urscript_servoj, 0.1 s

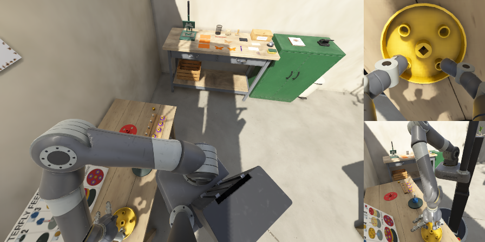R joints -55 56 39 113 -74 42 105, 74 485 82, 0 0 -100, 93 38 0, 44, tips 0 -35 176, 30 125 157, 0 32 178, -30 121 161. Torso joints 868. Base. Camera -1 121 943, 46 -28 -85, -52 -85 0
servoj([-0.9661, 0.9743, 0.6849, 1.9682, -1.2874, 0.7298, 1.8247])
rq_move(182)
set_thumb([0.000, -0.035, 0.176])
set_index([0.030, 0.125, 0.157])
set_middle([0.000, 0.032, 0.178])
set_ring([-0.030, 0.121, 0.161])
set_torso([0.868])
set_base([0.000, 0.000, 0.0000])

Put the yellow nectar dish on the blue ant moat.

servoj([-0.9677, 0.9766, 0.6828, 1.9669, -1.2890, 0.7272, 1.8271])
rq_move(181)
set_index([0.030, 0.125, 0.156])
set_ring([-0.030, 0.125, 0.157])
set_base([0.000, 0.000, -0.0006])
